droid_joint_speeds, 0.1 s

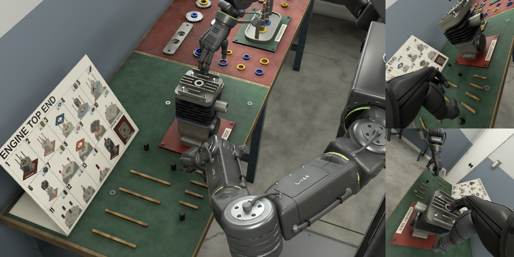R joints 106 49 -109 105 111 -46 -23, 510 -114 1057, 3 -1 -100, 34 94 0, 74, tips 13 -4 105, 20 83 105, 5 83 106, -9 34 52, -18 33 48. L joints 100 66 -124 130 45 -42 55, 437 190 938, -1 0 -100, -87 49 1, 15, tips 14 -20 91, 14 -58 92, 5 -36 62, -8 -34 56, -18 -33 50. Torso joints 759. Base. Camera 150 930 1954, 26 -63 -73, -92 -38 1

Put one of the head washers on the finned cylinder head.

[0.29, 0.45, -0.26, 0.42, -0.53, 0.08, 0.87, 0.09, 0.000, 0.000, 0.000, 0.000, 0.000, 0.000, 0.000, 0.000, 0.000, 0.000, 0.000, 0.000, 0.000, 0.000, 0.000, -0.64, -0.52, 0.09, -0.28, -0.75, 0.06, 0.38, 0.81, 0.000, 0.000, 0.000, 0.000, 0.000, 0.000, 0.000, 0.000, 0.000, 0.000, 0.000, 0.000, 0.000, 0.000, 0.000, 0.003, 0.000, 0.000, 0.00]
